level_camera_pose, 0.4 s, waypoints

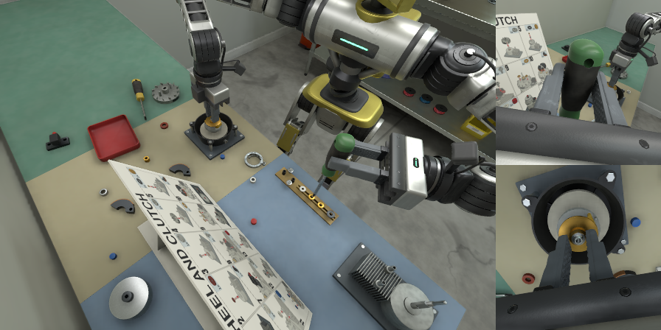R -79 502 506, 0 100 0, 63 0 -78, 18. L 165 313 235, -94 6 33, 33 0 94, 31. Base. Camera 594, 4 83 56, 100 -5 0
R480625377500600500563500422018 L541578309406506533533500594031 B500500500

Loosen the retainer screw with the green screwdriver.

R480625377500600500478500402018 L541578309406506533533500594000
